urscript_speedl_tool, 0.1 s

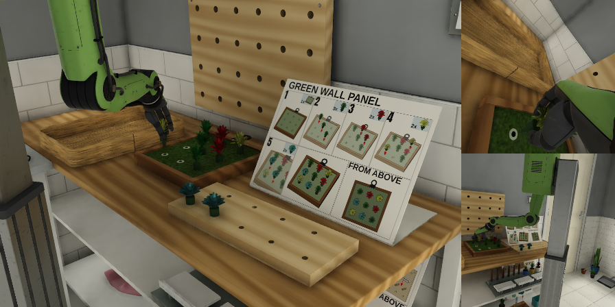R -218 453 1342, 26 96 12, -17 -8 98, 24, tips 16 30 124, 21 73 125, 4 64 125, -13 65 121. Base. Camera 549, -1 36 93, 100 4 0

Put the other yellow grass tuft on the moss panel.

speedl(in_tool([0.005, -0.003, 0.007, 0.00, 0.00, 0.00]), a=5)
rq_move(232)
set_thumb([0.000, 0.000, 0.000])
set_index([0.000, 0.000, 0.000])
set_middle([0.000, 0.000, 0.000])
set_ring([0.000, 0.000, 0.000])
set_base([0.000, 0.000, 0.00])
